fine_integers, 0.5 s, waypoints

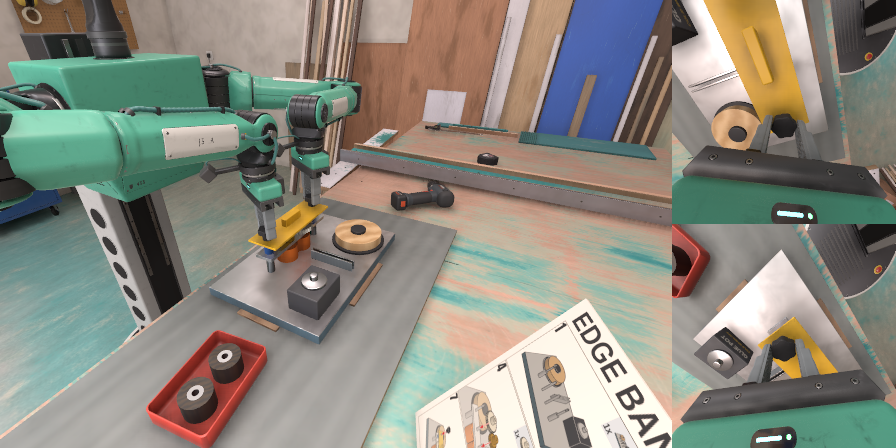R 474 -33 949, 1 1 -100, -87 49 0, 34. L 474 145 950, 0 0 -100, -87 49 0, 34. Base. Camera 891 -487 1317, -41 75 -51, 88 48 -1
47373,-3286,94933,-15811,26969,60,3384,47375,14520,94994,15928,-27061,-8,3402,0,0,0

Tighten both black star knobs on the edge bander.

47140,-3509,94940,1930,31404,0,78,47363,14551,95012,-1955,-31326,-4,2403,-7,-5,-1
